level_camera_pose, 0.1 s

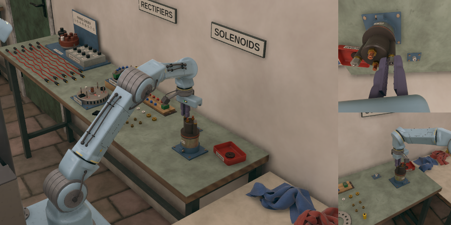R 52 916 1664, 0 100 0, -73 0 68, 11. Camera 1080, 0 48 88, 100 1 0
R513729666500600500427500568011

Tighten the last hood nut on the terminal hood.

R514729666500600499466501594007
